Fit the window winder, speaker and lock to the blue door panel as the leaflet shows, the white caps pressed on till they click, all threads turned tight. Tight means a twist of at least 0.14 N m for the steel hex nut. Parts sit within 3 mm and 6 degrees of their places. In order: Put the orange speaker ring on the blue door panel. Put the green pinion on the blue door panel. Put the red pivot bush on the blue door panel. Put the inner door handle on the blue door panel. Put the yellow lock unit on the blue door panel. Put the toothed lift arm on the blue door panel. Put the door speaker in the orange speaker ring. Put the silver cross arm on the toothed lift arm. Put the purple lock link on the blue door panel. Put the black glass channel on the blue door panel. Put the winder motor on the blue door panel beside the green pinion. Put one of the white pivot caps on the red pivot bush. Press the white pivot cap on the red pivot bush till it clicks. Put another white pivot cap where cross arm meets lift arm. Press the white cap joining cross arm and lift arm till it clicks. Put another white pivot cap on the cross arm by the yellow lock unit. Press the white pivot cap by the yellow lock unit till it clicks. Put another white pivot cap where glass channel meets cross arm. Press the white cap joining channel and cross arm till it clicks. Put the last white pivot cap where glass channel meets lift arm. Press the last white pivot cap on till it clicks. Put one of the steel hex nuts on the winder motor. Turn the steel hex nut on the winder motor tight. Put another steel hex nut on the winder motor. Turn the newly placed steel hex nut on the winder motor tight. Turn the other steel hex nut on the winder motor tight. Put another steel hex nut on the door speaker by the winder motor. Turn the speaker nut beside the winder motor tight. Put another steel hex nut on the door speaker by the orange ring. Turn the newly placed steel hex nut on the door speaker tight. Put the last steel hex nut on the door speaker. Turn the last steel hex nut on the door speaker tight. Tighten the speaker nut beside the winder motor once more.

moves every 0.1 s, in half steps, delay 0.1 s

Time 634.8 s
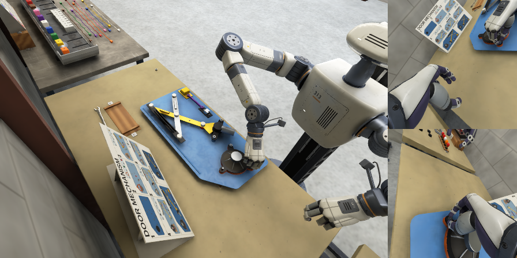C550 R576690364500600493500493400000t512535623i518556625m507545564r490542557l479541552e547618465 L610663304500600500600500502047t515484624i524422625m506422625r490459566l479461560e710638281

Rt509527488r500501499l500501499
R496502501500502500500
R496502501502510499500
R498502501502516499500
R498502501500520500500
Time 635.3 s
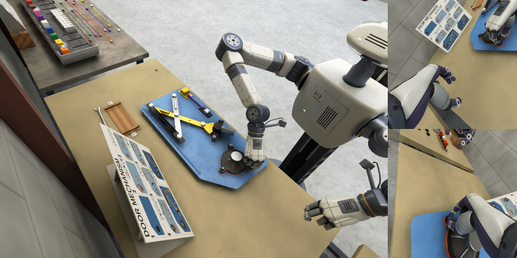C550 R577690364500600494493494400000t512535623i516556625m507545564r490543556l478542551e547618464 L610663304500600500600500502047t515484624i524422625m506422625r490459566l479461560e710638281

R498502501498520501500
hold
R496502501500506500500t511527488m500500499
hold
hold
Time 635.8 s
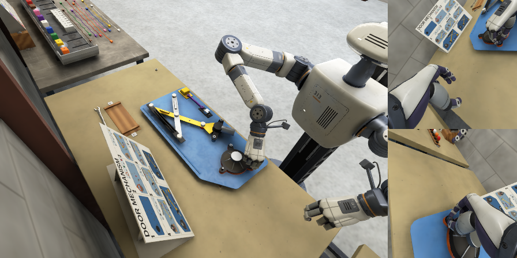C550 R576690364499600493486493401000t513535623i516556625m507545563r490543556l478542551e547620464 L610663304500600500600500502047t515484624i524422625m506422625r490459566l479461560e710638281

R498502501500512500500e500498494
R498502501500524500500
R498502501500532500500
R498502501500532500500
R498502501500522500500
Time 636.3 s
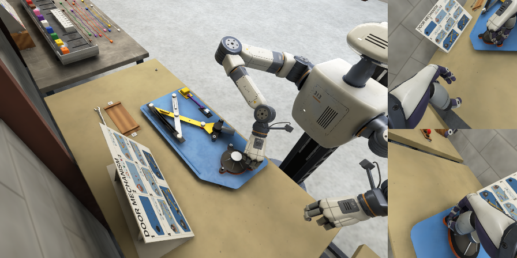C550 R576690364498600493467493406000t513535623i516556625m507545563r490543556l478542551e547621461 L610663304500600500600500502047t515484624i524422625m506422625r490459566l479461560e710638281

hold
Rt512527488
hold
hold
R498502501500512500500
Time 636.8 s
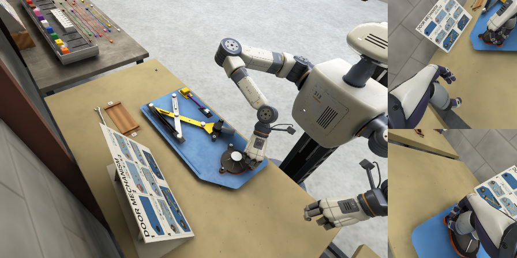C550 R576690364498600493465493407001t513535623i516556625m507545563r490543556l478542551e547621461 L610663304500600500600500502047t515484624i524422625m506422625r490459566l479461560e710638281

R498502501500524500500
R498502501500532500500
R498502501500532500500e502496472
Rt513528487i505475487
R498502501500510500500
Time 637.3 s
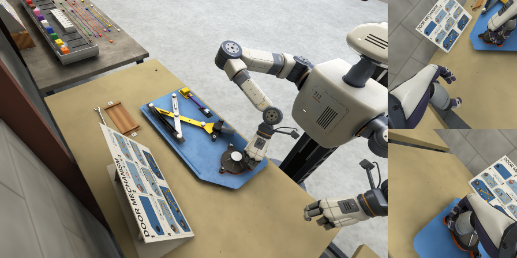C550 R576690364496600494447493415001t513535623i517556625m507545563r490543556l478542551e547622456 L610663304500600500600500502047t515484624i524422625m506422625r490459566l479461560e710639280

hold
hold
R498502501502512499500
R498502501502524499500
R500502500500532500500
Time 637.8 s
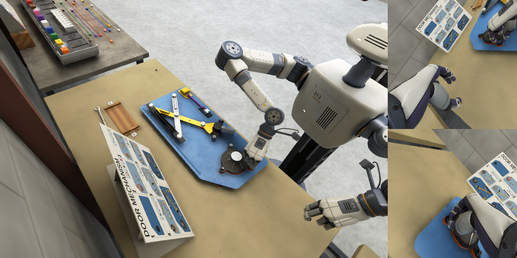C550 R576690364496600495439493421001t513535623i516556625m507545563r490543556l478542551e547622453 L610663304500600500600500503047t515484624i524422625m506422625r490459566l479461560e710639280

R498502501500532500500
R499502502500522500500
Rt515529487i505475488
hold
hold
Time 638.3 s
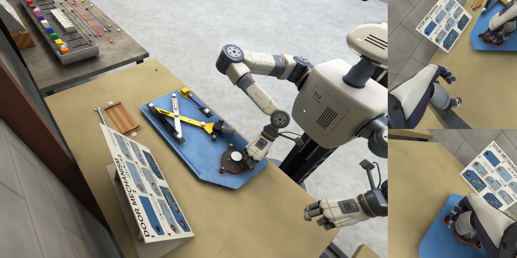C550 R576690364496600495430493429001t513535623i516556625m507545563r490543556l478542551e547622449 L610663304500600500600500502047t515484624i524422625m506422625r490459566l479461560e710639280

R498502501500510500500
R498502501500520500500
R500502500500526500500
R500502500500524500500t516529486
R506500494500516500500
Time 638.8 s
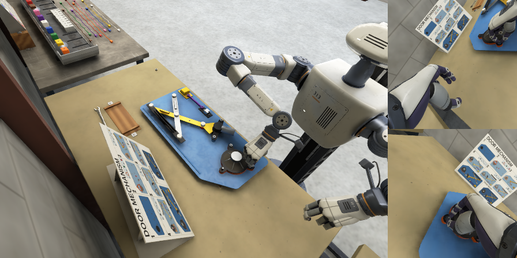C550 R575691365495600496421493440000t517537623i516555624m507545563r490543556l478542551e548623446 L610663305500600500600500502047t515484624i524422625m506422625r490459566l479461560e710639281

Rt510526487i505477488
hold
hold
hold
Rt505513495i502488495
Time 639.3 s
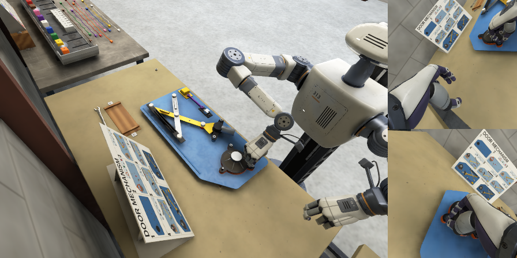C550 R575691365494600497418493442000t518537623i516555624m507545563r490543556l478542551e548623444 L610663305500600500600500502047t515484624i524422625m506422625r490459566l479461560e710639281

R507500488t500500501i500500501
Rt500498500i500502500
Rt501497500i499504500
Rt502493499i499508499m500500502r500499502l500499501
Rt502493500i499510500m500497504r500500504l501498505
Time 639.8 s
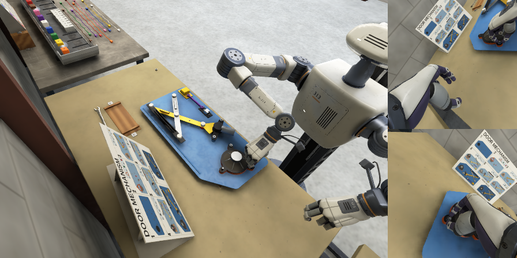C550 R576691364494600496419493442007t516531624i516560625m507545563r490543557l478542551e548623443 L610663304500600500600500503047t515484624i524422625m506422625r490459566l479461560e710639280

Rt500493500m500499507r500498506l500499503
Rt499497501i500504501m500500504r500499503l501498505
Rt499500501m500500503r500500502l500499504
Ri500499500m500501504r500500502
R500494500500498500500
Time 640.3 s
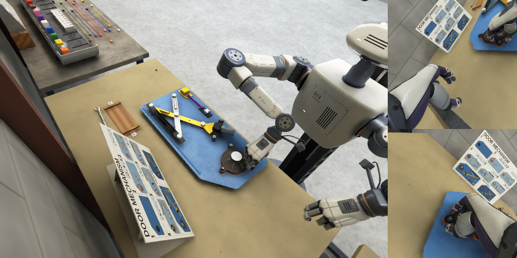C550 R576691364494600496419493442015t516526624i515568625m507543571r490541563l478539558e548623443 L610663304500600500600500502047t515484624i524422625m506422625r490459566l479461560e710639280

R500482500500496500500m499501503r500500502l501500501
R500478500500488500500m499500502r500500502l501500501
R500486500500478500500e496486528
R500494500500466500500m500500502e495488539
R500500500500460500500r500499501
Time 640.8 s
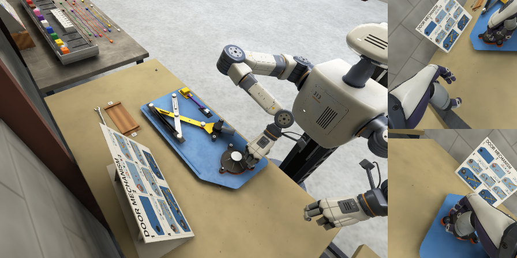C550 R576687364495600495430493429014t516526624i515567625m506544574r490541565l479539559e548620448 L610663304500600500600500502047t515484624i524422625m506422625r490459566l479461560e710638281

R500500500499458498500
R498500501499458498500r500499501
R498500501498460501500
R500500500498462501500
R500500500500466500500e500492529
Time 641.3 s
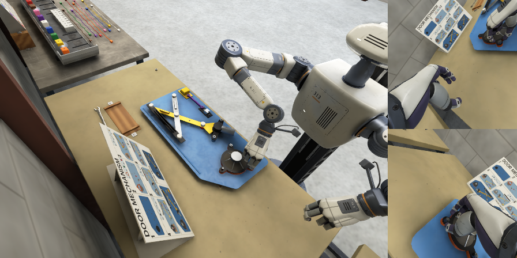C550 R576687364497600494455493411014t516526624i515567625m506544574r490540566l479539559e547621459 L610663304500600500600500502047t515484624i524422625m506422625r490459566l479461560e710639281

R500500500500474500500
R500498500500484500500
R500500500
hold
hold
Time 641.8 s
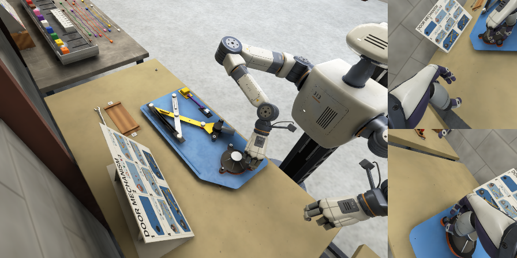C550 R576687364498600494467493406014t516526624i515567625m506544574r490540566l479539559e547620462 L610663304500600500600500502047t515484624i524422625m506422625r490459566l479461560e710639281

hold
R501506502
R502512501
R502516501
R502516499
R500510500
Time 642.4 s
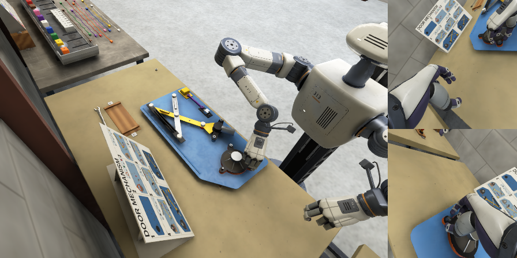C550 R576690364498600494467493406014t516526624i515567625m506544574r490540566l479539559e546622461 L610663304500600500600500502047t515484624i524422625m506422625r490459566l479461560e710639281

hold
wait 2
Rt499505500i500495500
hold
Rt500505500i500495500
Rt500505500i500495500
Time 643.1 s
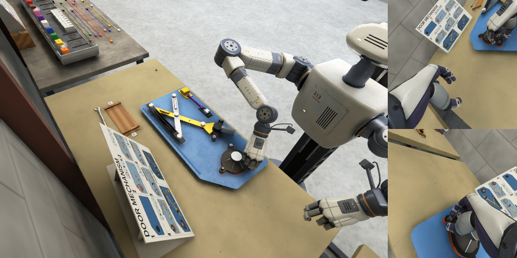C550 R576690364498600494467493406008t515531625i515563625m506544574r490540566l479539559e546623461 L610663304500600500600500502047t515484624i524422625m506422625r490459566l479461560e710639281

Rt500505500i500495500
Rt500505500i501495500
Rt500500499i501495500
Rt501506498i501494498
Rt502518493i503483493m500500497r500500498l500500498
Rt503529488i505474487r500500497
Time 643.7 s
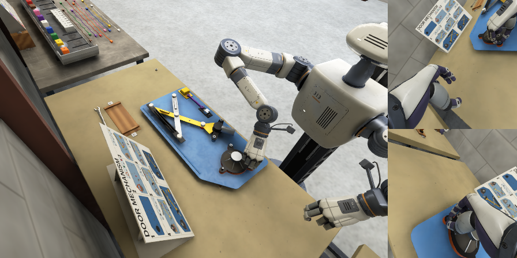C550 R576690364498600494467493406001t515535624i516557625m506544573r490540565l479539559e546623461 L610663304500600500600500502047t515484624i524422625m506422625r490459566l479461560e710639281

Rt503531486i505472485m500500497l501500497
Rm500500497r500500497
Rm500500497r500500497l501501498
Rm500500497l500500498
Rm500500497r500500497l500500498
R500500500499502498500
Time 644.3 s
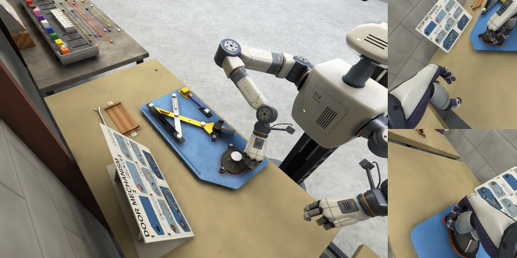C550 R576690364498600494467493406000t515536624i517557625m506544568r490540560l479540554e546623461 L610663304500600500600500502047t515484624i524422625m506422625r490459566l479461560e710639281

R500500500499514498500t504529487m500500497r500501497l500501498
R499498498500528500500
R501498498501538502500m500500497r500501498l500501498
R501498498501538502500
R500498500500524500500t506530486i504473486m500501498r499501499l500501498
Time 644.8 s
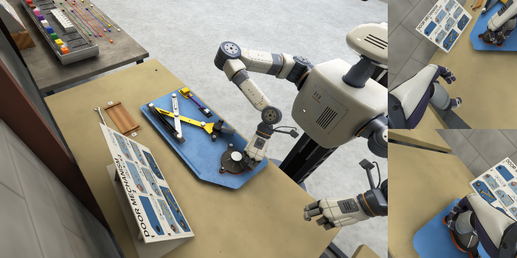C550 R576690364497600494447493415000t513536624i517556625m506544564r490541557l478541552e546624456 L610663304500600500600500502047t515484624i524422625m506422625r490459566l479461560e710639280

hold
hold
R500498500500506500500t508530487m500500499r500501499
R500498500500512500500e504492484
R500500500500516500500
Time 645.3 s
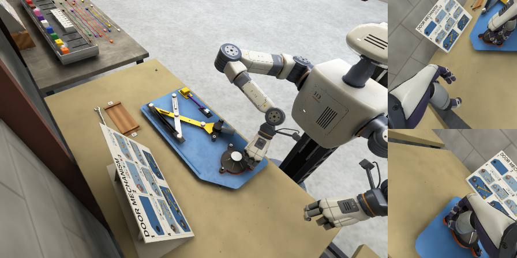C550 R576690364496600494440493421000t512536624i517556625m506545563r490542556l478542551e546624454 L610663304500600500600500502047t515484624i524422625m506422625r490459566l479461560e710639280

R500500500500516500500t509530486r500501499
hold
hold
R498498501t511530486
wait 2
R500498500500506500500
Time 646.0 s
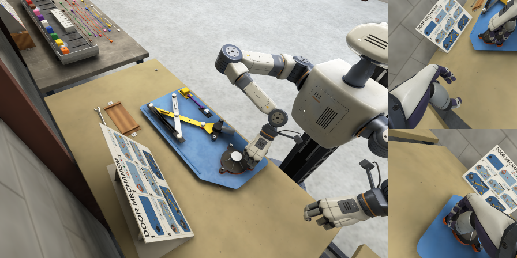C550 R576690364496600495435493424000t512536624i517556625m506545562r490543556l478542551e547624451 L610663304500600500600500502047t515484624i524422625m506422625r490459566l479461560e710639281

R500500500500510500500t512530486
R500500500500514500500
R500498500500512500500
R500498500500508500500
hold
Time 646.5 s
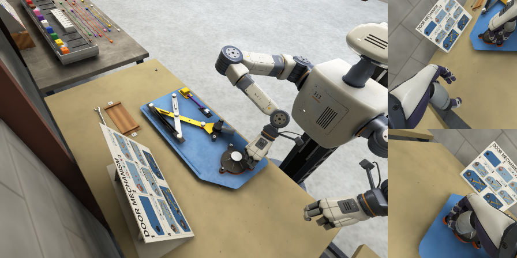C550 R576690364496600495429494430000t512536624i518556625m506545562r490543556l478542551e547624449 L610663304500600500600500502047t515484624i524422625m506422625r490459566l479461560e710639281

Rt514530486
hold
hold
R500500500501512502500
R500500500501520502500t515531486i504474487
R500498500500516500500
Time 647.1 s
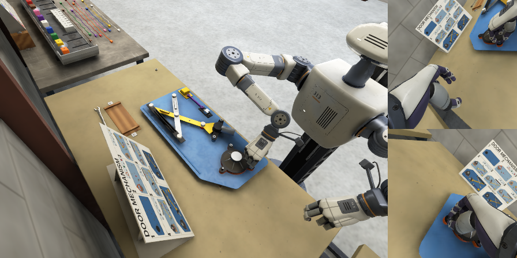C550 R576691364495600495426493433000t512536624i518556625m506545562r490543556l478542551e547624446 L610663304500600500600500502047t515484624i524422625m506422625r490459566l479461560e710639281

hold
Rt517531485i505475487
R499500502500502500500
hold
R499500502500506500500
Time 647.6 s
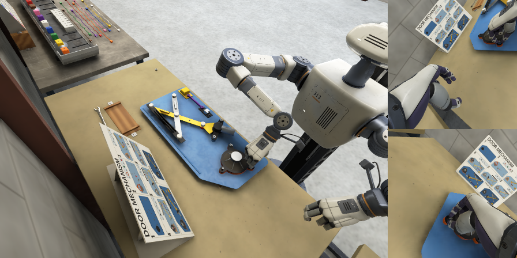C550 R576690363495600495423493436001t511535624i516556625m506545562r490543556l478542551e547624446 L610663304500600500600500502047t515484624i524422625m506422625r490459566l479461560e710639281

R499498502500514500500
R501500502500522500500
R505498496500524500500t515531484i505476488
R507498489500518500500t511529486i505477489e509496468
hold
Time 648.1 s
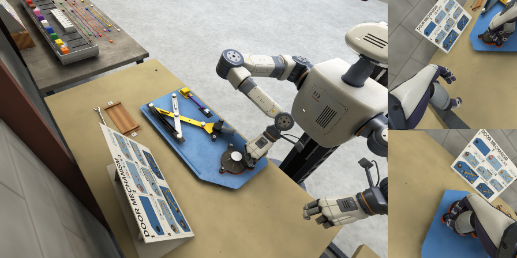C550 R575691365494600497414494449000t517537623i516555624m506545562r490543556l478542551e548625442 L610663305500600500600500502047t515484624i524422625m506422625r490459566l479461560e710638281

hold
hold
hold
Rt508522491i503482492
Rt503508498i501494498
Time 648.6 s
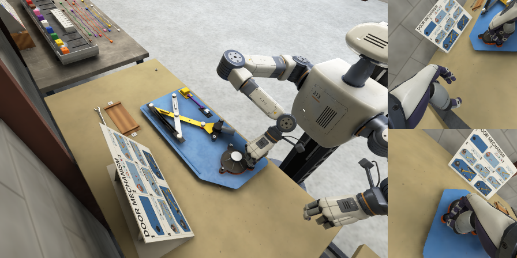C550 R576691365494600497414494450000t517537624i516556624m506545562r490543556l478542551e548624441 L610663305500600500600500502047t515484624i524422625m506422625r490459566l479461560e710638281

Rt500499500i500501500
Rt501497500i500503500
Rt502496500i499504500
Rt502492500i499509500m500499505r500498504l500499504
Rt501492500i499510500m500499504l500499503
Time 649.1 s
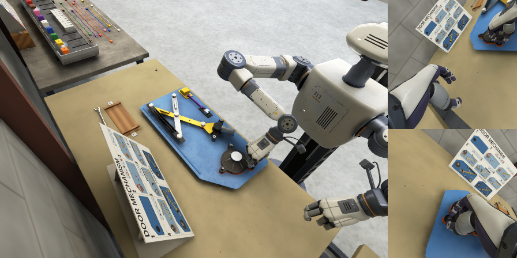C550 R576690364494600497414493449007t516531624i515562625m506545563r490542556l478541551e549624441 L610663304500600500600500503047t515484624i524422625m506422625r490459566l479461560e710638281

Rt499495500i499506500m500499508r500498507l501498506
Rm500500505l500499503
Rr500500504
Rt499501500m500500502r500500502l500500502
Rm500500502r500500502
R500498500m500500502r500500502
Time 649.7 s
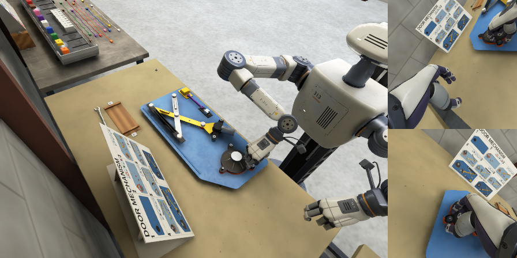C550 R576690364494600497414494449015t515526624i515568625m507543572r490540565l478539558e549624441 L610663304500600500600500502047t515484624i524422625m506422625r490459566l479461560e710638281

R500482500m500500502l501500502
R500464500m500500502
R500444500
R500436500
R498442501e507462510
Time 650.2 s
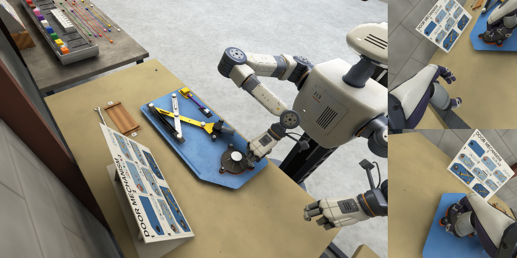C550 R576681364494600496414493449014t515526624i515568625m507543574r490541566l479539559e549619443 L610663304500600500600500502047t515484624i524422625m506422625r490459566l479461560e710638281

R498458501
R500476500
hold
hold
hold
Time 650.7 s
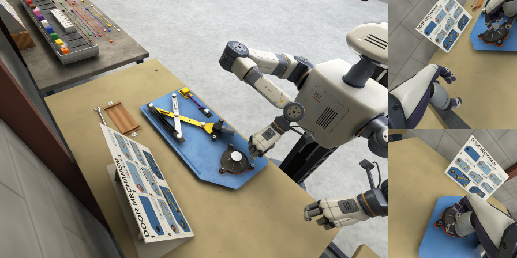C550 R576675364494600497414494449014t515526624i515568625m507543574r490541566l479539559e550615444 L610663304500600500600500502047t515484624i524422625m506422625r490459566l479461560e710638281

B501497503
B503486511
B506470523
B509456535
B510448542
B508444544
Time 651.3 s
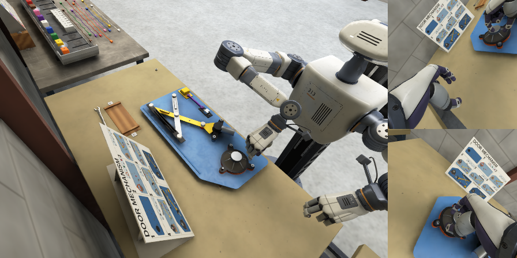C550 R572675367495600496418493443014t515526624i515568625m507543574r490541566l479539559e537615445 L610663311500600501599500510047t515484624i524422625m506422625r490459566l479461560e712638298

B506445543
B504453538
B502464529
B500480517
hold
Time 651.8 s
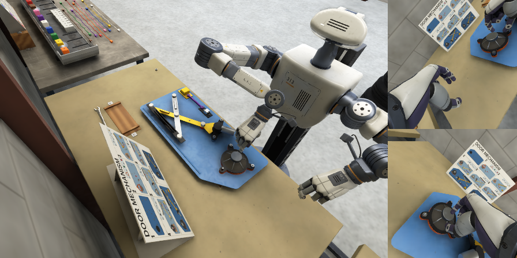C550 R565675376496600495427494432014t515526624i515568625m507543574r490541566l479539559e523615448 L611663326500600500597500524047t515484624i524422625m506422625r490459566l479461560e714638323

hold
hold
hold
hold
hold
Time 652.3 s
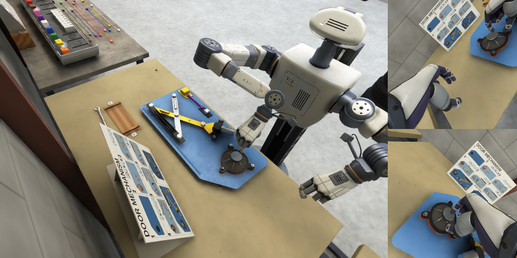C550 R566675375495600496427494432014t515526624i515568625m507543574r490541566l479539559e523615448 L612663324500600500597500524047t515484624i524422625m506422625r490459566l479461560e715638323

hold
hold
R485500521t500499500
R468500545
R448500576501500498500
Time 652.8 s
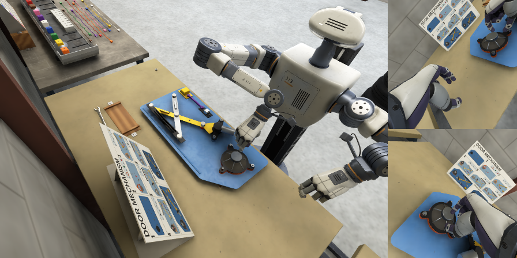C550 R563675379495600495427493432015t515526624i515568625m507543574r490541566l479539559e521616452 L612663324500600500597500524047t515484624i524422625m506422625r490459566l479461560e715638323

R435500595e465506626
R425500611501502498500e470508655
R419500619502502499500e481516677
R418500621504502499500e498528687
R418500621504500499500e519536695
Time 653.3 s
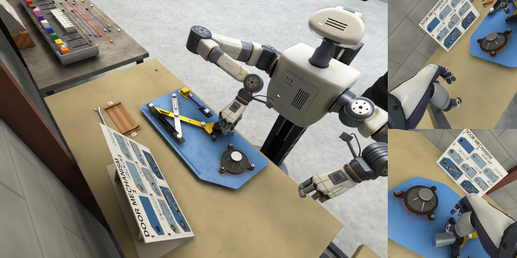C550 R545675406497600497426495432015t515525624i515568625m507543574r490541566l479539559e515619491 L612663325500600500597500524047t515484624i524422625m506422625r490459566l479461560e715638323

R418500621503500497500e543544698
R416500622e568550689
R418498621501502498500
R418500621
R418500621504502499500
